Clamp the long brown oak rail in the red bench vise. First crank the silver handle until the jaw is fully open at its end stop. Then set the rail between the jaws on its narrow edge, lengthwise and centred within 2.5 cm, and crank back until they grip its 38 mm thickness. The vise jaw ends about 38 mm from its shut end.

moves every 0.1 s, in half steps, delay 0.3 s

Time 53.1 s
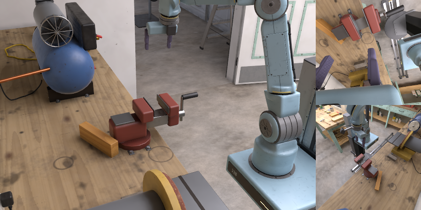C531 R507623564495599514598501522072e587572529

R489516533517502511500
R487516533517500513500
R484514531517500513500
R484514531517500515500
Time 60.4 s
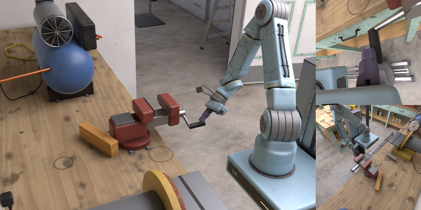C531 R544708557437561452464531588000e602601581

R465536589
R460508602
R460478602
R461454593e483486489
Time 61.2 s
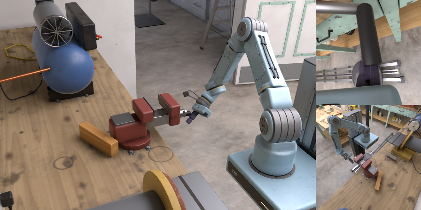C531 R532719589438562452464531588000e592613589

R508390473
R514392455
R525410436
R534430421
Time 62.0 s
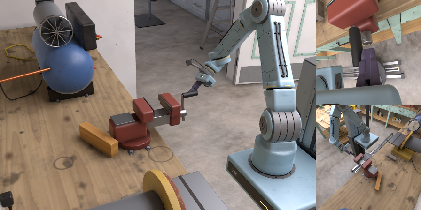C531 R537681579437562453465531588000e598584560

R527586438
R519598460
R507606485
R498608506e496598603
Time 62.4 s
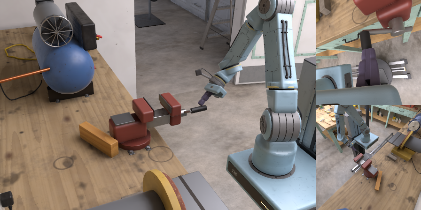C531 R544690561437562453465531588000e600585562

R492610527
R486600545
R473572566
R465544587
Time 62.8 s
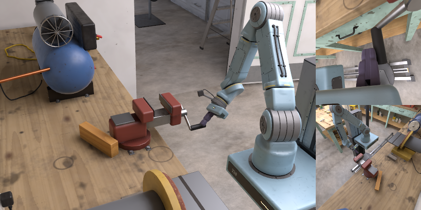C531 R545713559437561452464531588000e599605584

R460512602
R460482604500502500500
R463456593
R466436581
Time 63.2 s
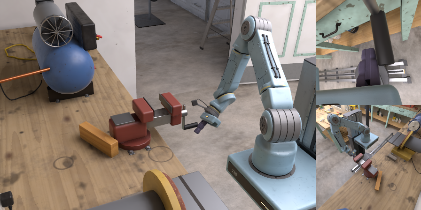C531 R540726574438562452464531588000e593616591

R475414558
R483398536
R496390502
R506388477e523422434
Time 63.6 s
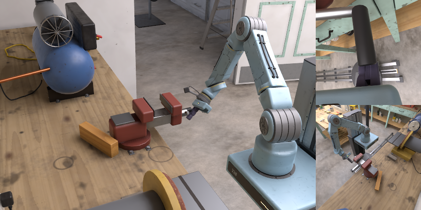C531 R533716592437562453464531588000e590610586

R513396461
R518410452
R518436452
R515460463
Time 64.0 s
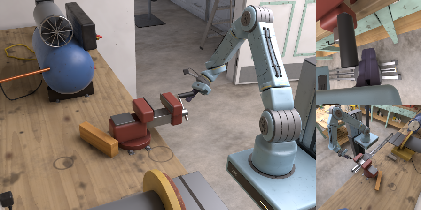C531 R533694592437562453465531588000e594595573

R508480477
hold
R502498498498498500500
hold
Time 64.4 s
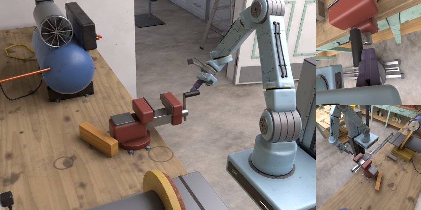C531 R537682584437562453465531588000e596586563

hold
R502498498
R504496494
R505494492
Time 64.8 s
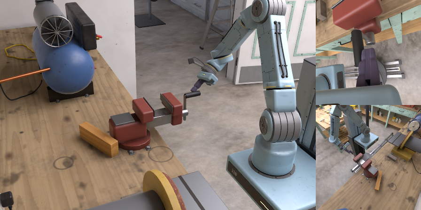C531 R537682584437562453464531588000e596586563

R505494490
R505496488
R505496488
R505496486
R507496483
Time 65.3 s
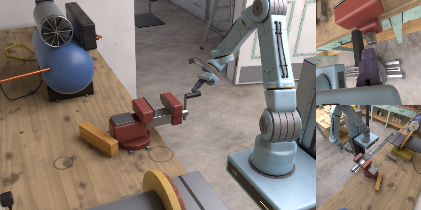C531 R537681582437562453464531588000e596585562

R509496481
R500500498500498500500
hold
R500500498
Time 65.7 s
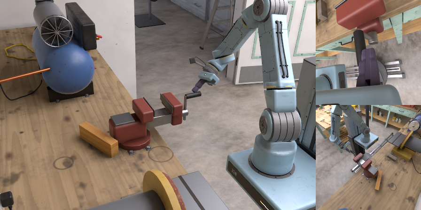C531 R538680581436562454465530589000e597584560

hold
hold
hold
R494478496498498498500
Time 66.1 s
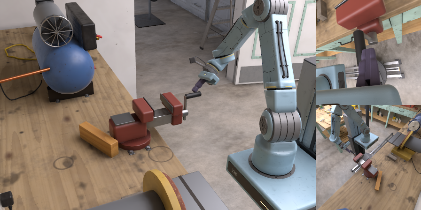C531 R538680582436562454465530589000e597585561

R486454499498498498510
R470436498500502500506
R456432498504508500514
R436456483512516499500
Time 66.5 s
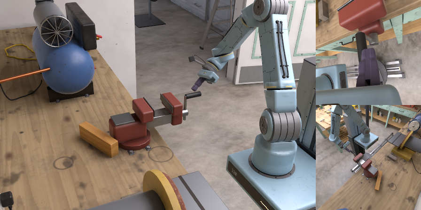C531 R536675582437562453464531588000e596583558

R417482467518524499515
R408496457520526498500
R408498455522526498516
R412498457524524498500
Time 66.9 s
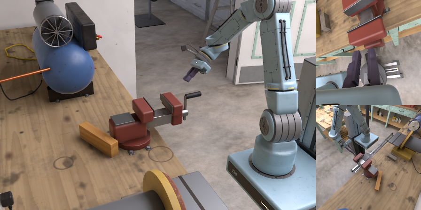C531 R523666578433566465475524594021e592577546

R412498459524524496516e475492464
R410498457522524496500
R408498457520522498514
R406500459518522499500
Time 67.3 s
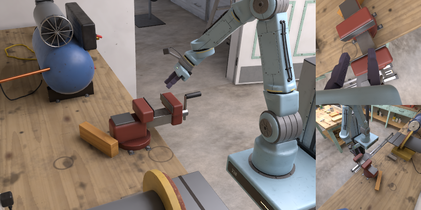C531 R503665569431571489493508599043e586574536

R411504465514524497509
R432506473508520497500
R455506484504514498500
R467506493502510498500
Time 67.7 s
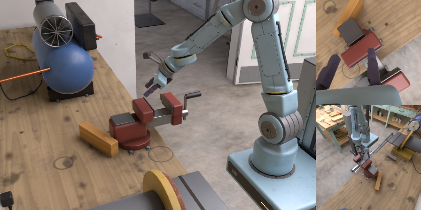C531 R483665560432573510510496599063e576575533

R465508489502510498500
R465508489502510498500
R467506491502510498503
R467506493500512498500
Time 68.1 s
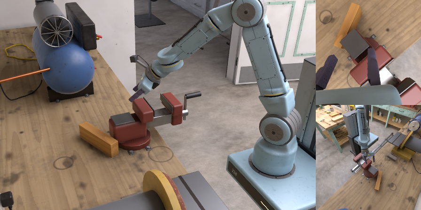C531 R474667557434573518519493598063e567577526

R467510493500514498500e454516450
R467510493500512498500e456518451
R467510493500512496500e456522451
R465512493498514496500e452526448
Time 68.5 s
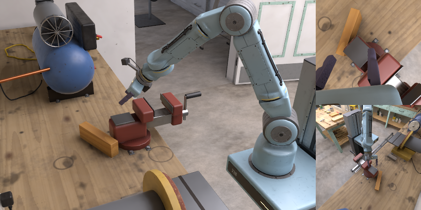C531 R467668555437574524527493596066e557580514

R455518494496520494500e436542433
R445522492494526495500e423560418
R437526489491530493500e417576414
R439524489489532493500
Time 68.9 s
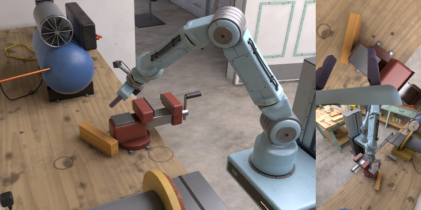C531 R459671554443577529538493592066e545586502

R445522492487532493500
R447522492487530493500
R459518493490524495500
R472514496492516497500
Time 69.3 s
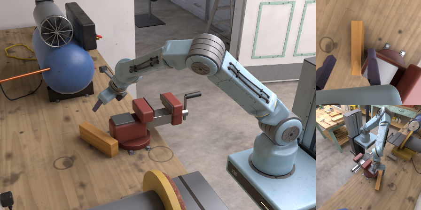C531 R446676552454582535558498582066e529603487

R484506499496510498500
R494502500498504500500
hold
hold
